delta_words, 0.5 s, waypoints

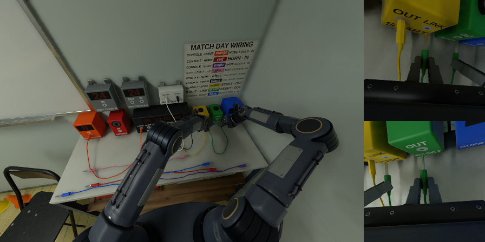R 269 668 598, -37 85 37, 93 34 16, 13. L 173 669 581, 38 78 49, 85 -50 14, 13. Base. Camera 726, 0 72 69, 100 0 0

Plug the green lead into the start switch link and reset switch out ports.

R left 5 away 35 cw 1 close 13 L left 4 away 26 cw 1 tipleft 1 close 13 B500500500
